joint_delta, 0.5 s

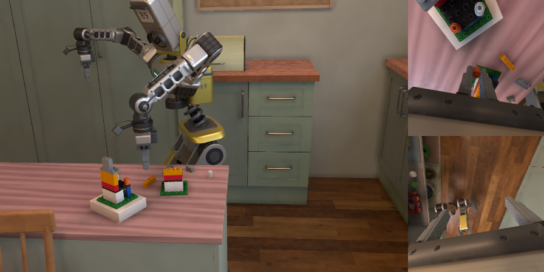R joints 137 63 -118 107 -67 98 -140, 389 -309 254, 0 0 -100, 0 -100 0, 110. L joints 11 129 -41 110 123 -58 -20, 273 516 130, -1 0 -100, -20 -98 0, 14. Torso joints 336. Base. Camera 484 1821 725, -28 -89 -36, -95 31 -3

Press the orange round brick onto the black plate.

R500501500500500500500500 L454496588554479511556486 B500500500
